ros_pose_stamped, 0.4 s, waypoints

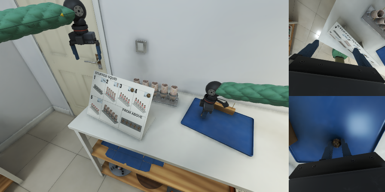R 710 -384 24, 0 0 -100, -94 34 0, 27. L 805 298 375, 0 0 -100, 0 -100 0, 110. Base. Camera 149 -1 641, 77 0 -63, 0 -100 0
right_pose: {position: {x: 0.7100, y: -0.3838, z: 0.0238}, orientation: {x: 0.574, y: -0.819, z: 0.001, w: 0.001}}
right_gripper: {position: 0.0267}
left_pose: {position: {x: 0.8053, y: 0.2981, z: 0.3748}, orientation: {x: -1.000, y: 0.000, z: 0.001, w: 0.001}}
left_gripper: {position: 0.1100}
base: {forward: 0.0000, left: 0.0000, turn_left: 0.000}

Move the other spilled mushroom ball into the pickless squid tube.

right_pose: {position: {x: 0.7101, y: -0.3842, z: 0.0272}, orientation: {x: 0.573, y: -0.819, z: -0.003, w: 0.001}}
right_gripper: {position: 0.0258}
left_pose: {position: {x: 0.8055, y: 0.2983, z: 0.3746}, orientation: {x: -1.000, y: 0.000, z: 0.000, w: 0.000}}
